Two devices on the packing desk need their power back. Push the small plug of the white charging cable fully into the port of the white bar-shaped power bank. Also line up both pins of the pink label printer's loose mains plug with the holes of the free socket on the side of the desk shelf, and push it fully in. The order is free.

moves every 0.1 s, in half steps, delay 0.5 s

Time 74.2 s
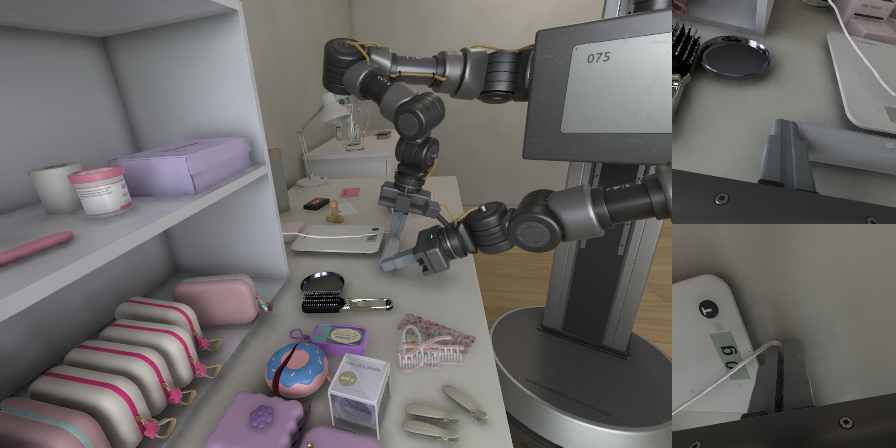C522 R525588432475597506592526471003e505488460 L514587398414542528532501595000e616533336

R496498483 L508500531
R495498481497500503500 L509500535
R495498479
hold
hold
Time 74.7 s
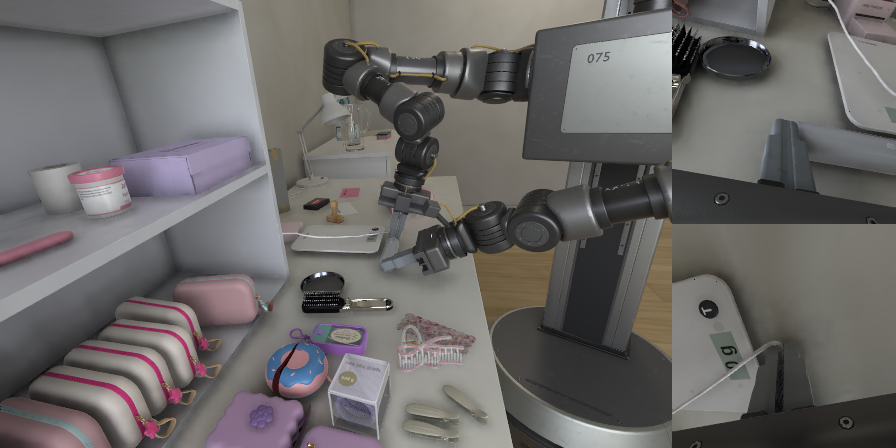C522 R525588432475597505592526471003e505488461 L514587398414542528531502595000e616533336

hold
R496498484494498501500 L508500525
R498498490496498501500 L506500515
R499498494 L504500507
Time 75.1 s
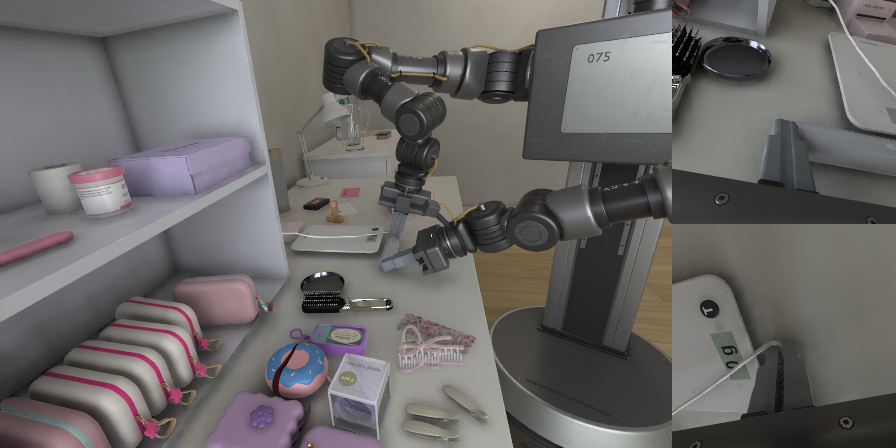C522 R525588432474596507592526471003e505488459 L513587398414542527531502595000e616533337

R500500498498500500500 L502500500
R502500501 L501500496
R503498503500500500500 L500500492
L498500492
hold
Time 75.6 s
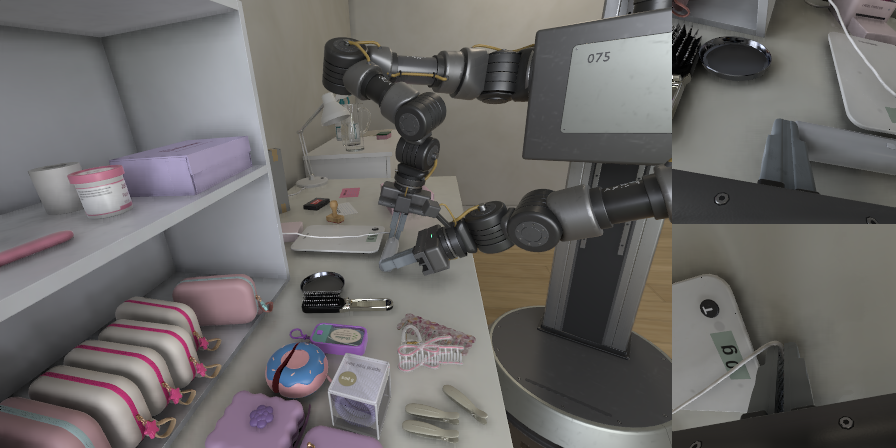C522 R525588432474596507592526472003e505488459 L514587398414542529532501595000e616533336

R500500502
hold
hold
R502498500500500500513 L507492496
